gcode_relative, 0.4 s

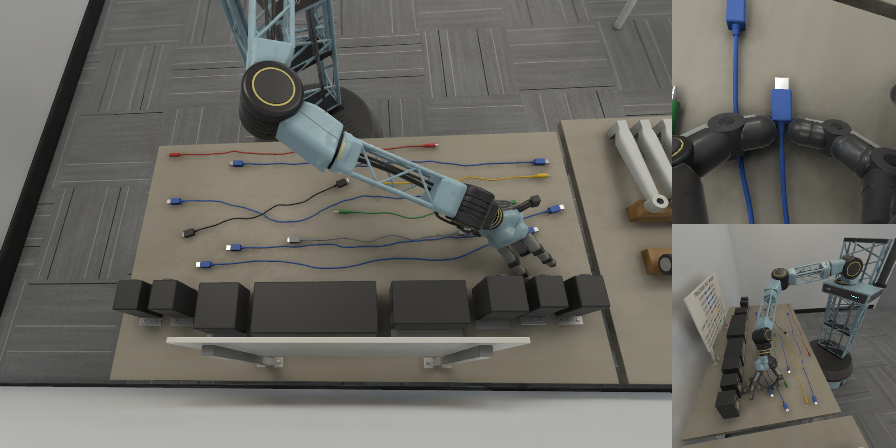R 910 158 11, 32 59 -74, 92 -37 10, 9, tips 0 -19 159, 30 95 176, 0 13 161, -30 120 160. Base. Camera 992 -383 976, -36 14 -92, 53 85 -7

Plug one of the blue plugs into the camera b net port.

G91 G1 X2.6 Y-2.1 Z20.9 A0.1 B0.1 C-1.5 S0.0
M100 (thumb) 0.0 -1.1 0.8
M100 (index) 0.0 -1.9 1.0
M100 (middle) 0.0 2.5 1.9
M100 (ring) 0.0 -6.0 3.6
